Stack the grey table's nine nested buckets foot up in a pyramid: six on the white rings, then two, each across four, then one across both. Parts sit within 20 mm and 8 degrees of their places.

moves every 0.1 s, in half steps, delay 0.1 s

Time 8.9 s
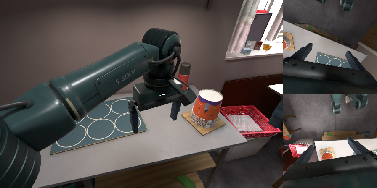C535 R587562316500600501408500460110e655500284 L506574323500600501408501460110e456533268

hold
B501500497
B502501488
B504502475
B506503462
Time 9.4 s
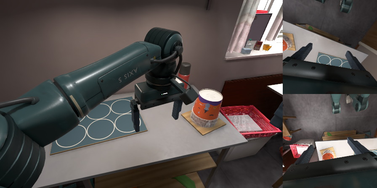C535 R589562316500600501407500463110e656500282 L508574324500600501407501463110e456533270

B508504451
B509505442
B510506435
B511506430
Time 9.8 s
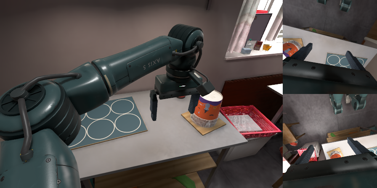C535 R601562312500600501403500477110e661500270 L522574333500600501403501477110e462533286

B512506426
B512506424
B512506425
B512506427
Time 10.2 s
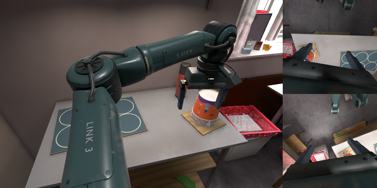C535 R618563304500600501400500500110e666500250 L545574342500600501400500500110e475533309

B511505433
B510505439
B508504448
B506503459
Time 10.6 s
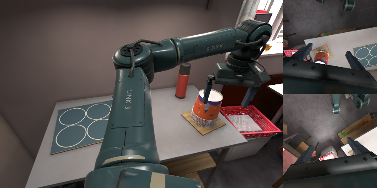C535 R630563294500600501402500520110e667500230 L566574346500600500402500520110e492533327

B504503470
B503502482
hold
hold
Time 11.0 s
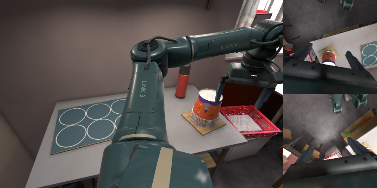C535 R634562289500600501404500528110e666500220 L575574346501600500404500528110e502533335

hold
hold
hold
L498504511503500500460
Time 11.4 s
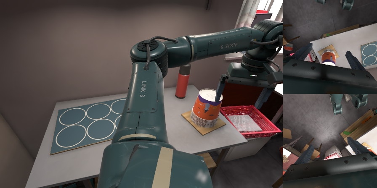C535 R634562289500600501404500527110e666500221 L575574346501600500404501527110e501533335

L496510529508500499460
L491522556517498499460
L487532579525496498460
L485542598531496498460
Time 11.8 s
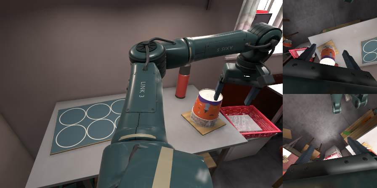C535 R634563289500600501404500527110e666500221 L573578354501600510403499526083e500534335

L483548609535498496460
L480552615537498497460
L482552613537496497461
L485544603534496497500
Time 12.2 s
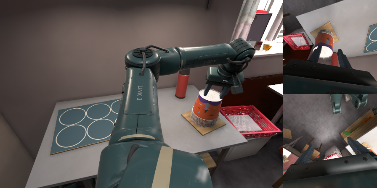C535 R634562289500600501404500527110e666500221 L569588378502594535403494523047e497538336

L487536589528498498500
L492524562521498497500
L496516536514500499500
L497506516
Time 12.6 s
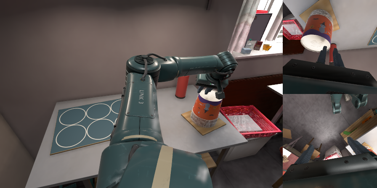C535 R634562289500600501404500527110e666500221 L567595395503586551402491520022e497543336

L499502504
hold
L500500500
L502502501
L500508506
L502516510501498498500
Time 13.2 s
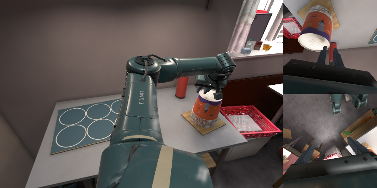C535 R634562289500600501404500527110e666500221 L567596396503585553402491520022e497544336

L503526518
L503534521500500500497
L503530518500500500496
L501520514
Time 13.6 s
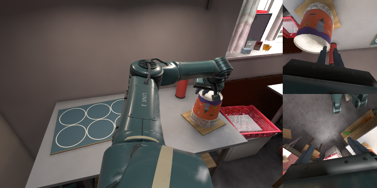C535 R634562289500600501404500527110e666499221 L567601400503585553402491519018e500547336

L498520509500500500497
L498522506499500502500
L498522506499500502497
hold
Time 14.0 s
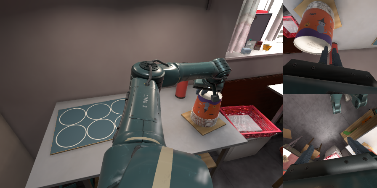C535 R634562289500600501404500527110e666499221 L567601401504584553402492519014e500547336

L496522505499498502497
hold
hold
L498520506
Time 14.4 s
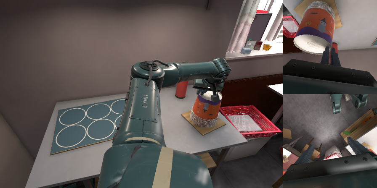C535 R634562289500600501404500527110e666500221 L567602401504584553402493519008e500548336

L498520506499500504497
hold
L502520501
hold
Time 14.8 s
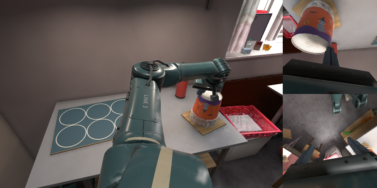C535 R634562289500600501404500527110e666500221 L567602401503584553402491519001e500548336

L502518501
L502508501
L502494501
L502466501
L502434501
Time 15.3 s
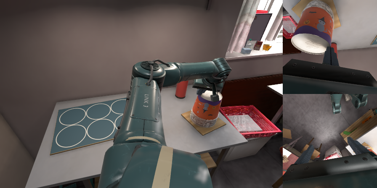C535 R634563289500600501404500527110e666500221 L567601401502585553402490519001e500546336

L500410500
L500402500
L500408500
L500424500
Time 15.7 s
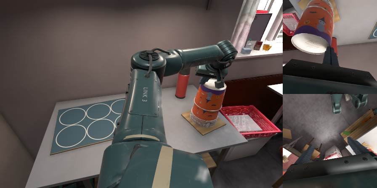C535 R634562289500600501404500527110e666500221 L567584401502585553402491519001e500539336

L500448500
L500468500
L500486500
hold
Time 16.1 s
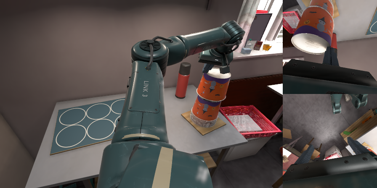C535 R634562289500600501404500527110e666500221 L567572401502585553402491519001e501533335

hold
L484498500501498498500
L464496498500494500500
L432494497500488500500
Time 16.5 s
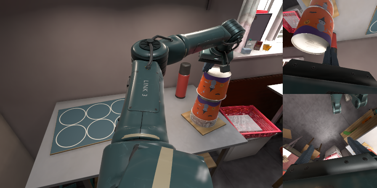C535 R634563289500600501404500527110e666500221 L566571401502585553402491518001e500533335

L403492493500482500500
L379494493498478499500
L369498493498476499500
L365502492500476500500
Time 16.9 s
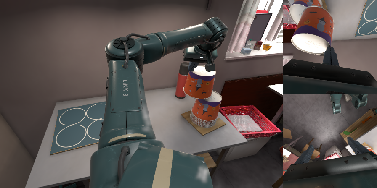C535 R634562289500600501404500527110e666500221 L546569400496585553401492506001e484532334

L365506492499476502500
L363510493499476502500
L365512492500474500500
L366516490500474500500
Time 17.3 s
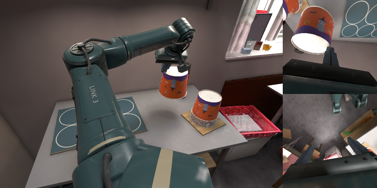C535 R634562289500600501404500527110e666500221 L516570398487585551401492488001e463533327

L365518492500476500500
L366522493499476502500
L366524493499474502500
L367526491500474500500
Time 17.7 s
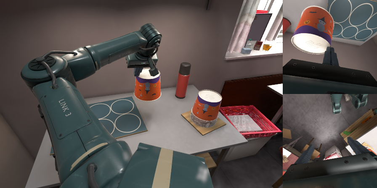C535 R634562289500600501404500527110e666500221 L487574396477585548405492470001e446538318

L367528491500476500500
L369530493500476500500
L371534494500476500500e467510461
L371538494500476500500
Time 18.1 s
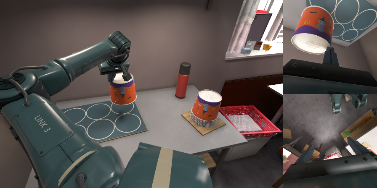C535 R634562289500600501404500527110e666500221 L458580394469585543412492453001e436542308

L372538493500476500500
L373544494500474500500
L373548494502474501500
L376552494502476501500
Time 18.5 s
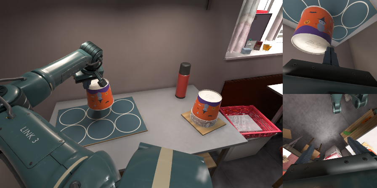C535 R634562289500600501404500527110e666500221 L429589393462585536423492437000e431545301

L379556493500478500500
L388564496500478500500
L399568498500480500500
L425564499502486501500
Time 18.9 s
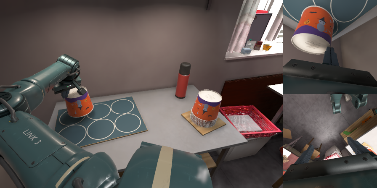C535 R634562289500600501404500527110e666500221 L403602391456585529435492424000e431548301

L452554501502490501500
L477540502
L496526502
L503512500
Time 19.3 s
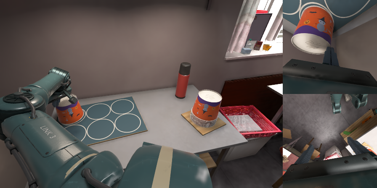C535 R634562289500600501404500527110e666500221 L391614391454585525442492419000e434552306

L503508500
hold
hold
L503510500
hold
L503512500
L503514500
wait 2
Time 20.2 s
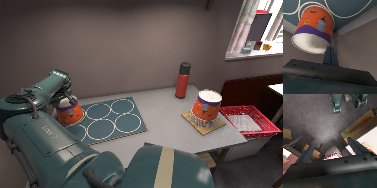C535 R634563289500600501404500527110e666500221 L391615391453584526442492419000e434552306

L503514500497500497507
hold
hold
L503514500498500499500
hold
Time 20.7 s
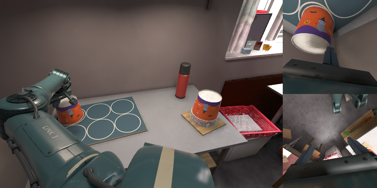C535 R634563289500600501404500527110e666500221 L391615391453585526442492419000e435552306

hold
hold
hold
L504498501
L509482502498502499500
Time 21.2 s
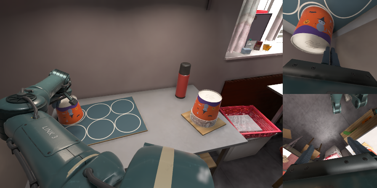C535 R634563289500600501404500527110e666500221 L391615391453585525442492419005e434552306

L531454503500506500500
L558436503500512500509
L585438502500518500500
Re501500498 L608448503498520499500e487480481
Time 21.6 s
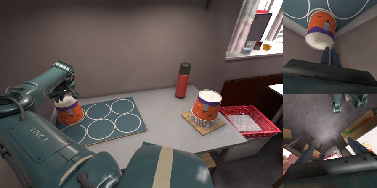C535 R634562289500600501404500527110e666500221 L399605392455585528437492423013e432549303

L622458505498522499500e495482490
L625470505500524500500
L628478505500524500500
L631482504498524499500
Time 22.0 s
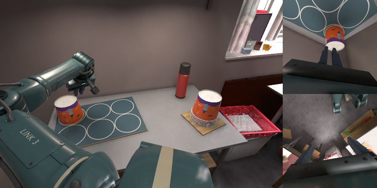C535 R634562289500600501404500527110e666499221 L426596392460585536425492435014e430546300

L631486504498524499500
L628490505500524500500
L628492505500524500500
L631492504498524499500e533486539
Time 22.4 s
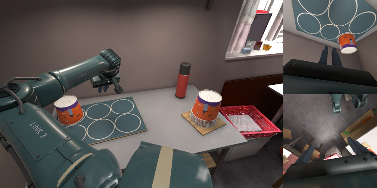C535 R634562289500600501404500527110e666499221 L454593394467585542414492450014e433545305

L629496503498524499500e540486545
L629496503500524500500e546490548
L629500503500524500500e552488547
L628500505500524500500e559488548
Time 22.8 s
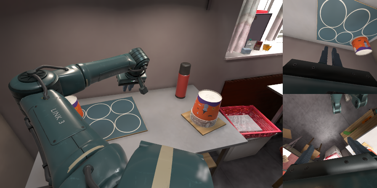C535 R634562289500600501404500527110e666499221 L483592394475585547406492466014e442543314

L629500503500524500500e562496548
L629502503500524500500e564500545
L629506503498524499500e576496544
L629506503500524497500
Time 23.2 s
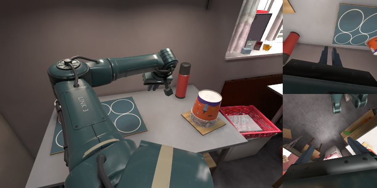C535 R634563289500600501404500527110e666499221 L511592395484585550402491483014e456541325

L631504504501524498500
L629506503500524500500
L629508503500524500500
L628510502501524498500
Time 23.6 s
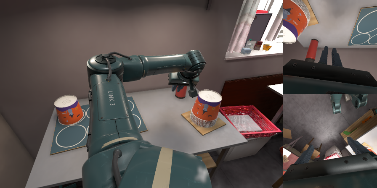C535 R634562289500600501404500527110e666500221 L539594396493585552400491501014e474541333

L616512503501522498500
L598512503500520500500
L571510500500514500500
L544506501501508498500
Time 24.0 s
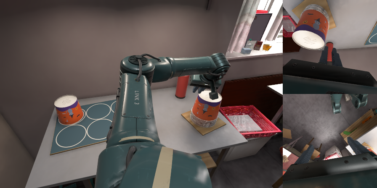C535 R634562289500600501404500527110e666500221 L563596396501585552402491517014e493543336

L518502500
hold
hold
hold
L499506507500502500500
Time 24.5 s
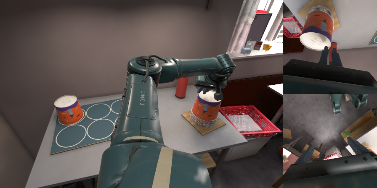C535 R634562289500600501404500527110e666500221 L567597396503585553402492519014e498544336

L498514511
L498526517500500503500
L499532520500500503497
L501526517
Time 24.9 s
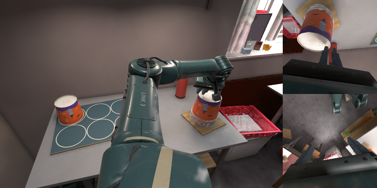C535 R634562289500600501404500527110e666500221 L567600399503585553402491519014e499546336

L500518513
L500510506500500500497
hold
L499508502500500500497
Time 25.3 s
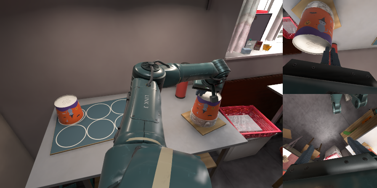C535 R634562289500600501404500527110e666500221 L567603401503585553402491520007e501548336

hold
hold
hold
L500492500
L500470500
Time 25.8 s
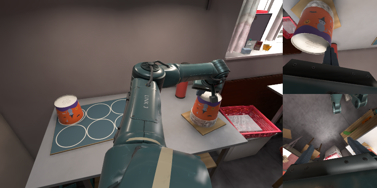C535 R634562289500600501404500527110e666500221 L567603401503585553402491520000e500548336

L502432501
L501404498
L500394500
L500398500
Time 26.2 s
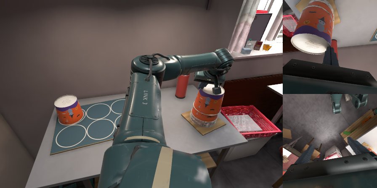C535 R634562289500600501404500527110e666500221 L567591401503585553402491520000e500542336

L502424501
L502452501
L500478500
hold
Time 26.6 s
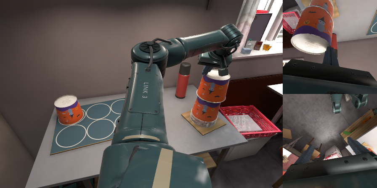C535 R634562289500600501404500527110e666500221 L567574401503585553402491520000e501534335

hold
hold
L486498498500496500500
L467496493500492500500
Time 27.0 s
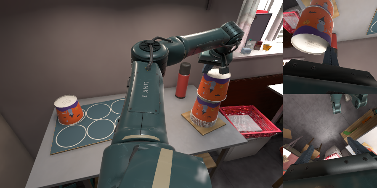C535 R634562289500600501404500527110e666500221 L567573401503585553402491520000e501533335

L438494483500486500500
L413492475500480500500
L391494470500474500500
L380496465499472502500
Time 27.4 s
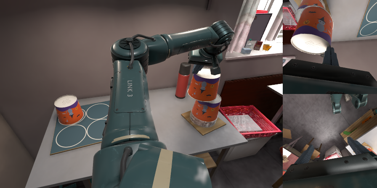C535 R634562289500600501404500527110e666500221 L548571396495585553401491505000e484532334

L374502463499470502500
L371506463499468502500
L371508463499468502500
L373512464499470502500
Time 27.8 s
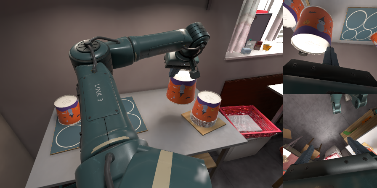C535 R634562289500600501404500527110e666500221 L524572389484585551402490485000e468532329

L373516464497468500500
L374518463497468500500
L375520464500468500500
L375522464502468501500e429516442
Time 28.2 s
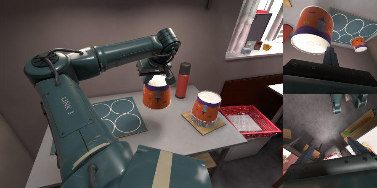C535 R634563289500600501404500527110e666500221 L493576380472585545409491460000e445537316

L375524464499468502500
L377526465499470502500
L378532464499470502500
L380532465499468502500
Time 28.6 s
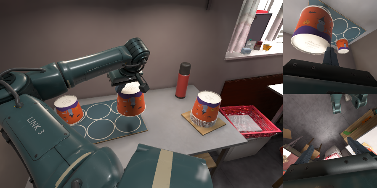C535 R634563289500600501404500527110e666500221 L469581373463585538419490442000e435540306

L380534465500468500500
L380538468500468500500
L380544468499470502500
L384546469499470502500
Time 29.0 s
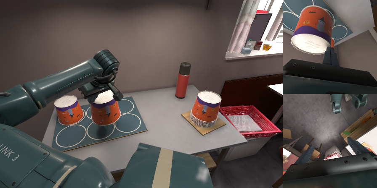C535 R634562289500600501404500527110e666500221 L443589366455585527435490424000e425546291

L387550469502470501500
L389556470502470501500
L396564471500472500500
L407566476500474500500
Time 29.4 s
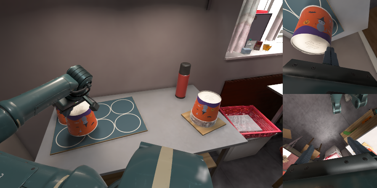C535 R634562289500600501404500527110e666500221 L418601359449585516454490412000e421550280

L433560482499482502500
L458548490500488500500
L483536496
L496524499
